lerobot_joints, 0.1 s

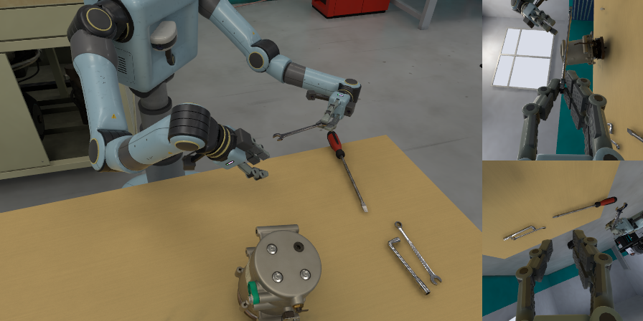R joints 51 37 84 75 -104 -16, 592 -351 255, 34 60 -72, -58 74 34, 29. L joints 55 -5 38 92 -87 -1, 637 -38 188, -2 -100 8, -1 -8 -100, 5. Torso joints 351. Camera 851 -938 824, -35 67 -65, 88 47 1
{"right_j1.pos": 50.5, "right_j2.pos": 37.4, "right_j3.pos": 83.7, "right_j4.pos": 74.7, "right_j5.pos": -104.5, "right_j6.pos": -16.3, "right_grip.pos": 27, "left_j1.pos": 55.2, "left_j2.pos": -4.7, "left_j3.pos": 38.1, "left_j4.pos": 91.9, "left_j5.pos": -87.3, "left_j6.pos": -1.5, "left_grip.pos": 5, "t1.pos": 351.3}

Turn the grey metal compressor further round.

{"right_j1.pos": 42.5, "right_j2.pos": 41.2, "right_j3.pos": 88.9, "right_j4.pos": 89.6, "right_j5.pos": -93.7, "right_j6.pos": -1.1, "right_grip.pos": 27, "left_j1.pos": 55.2, "left_j2.pos": -4.7, "left_j3.pos": 38.3, "left_j4.pos": 92.0, "left_j5.pos": -87.3, "left_j6.pos": -1.4, "left_grip.pos": 0, "t1.pos": 351.3}
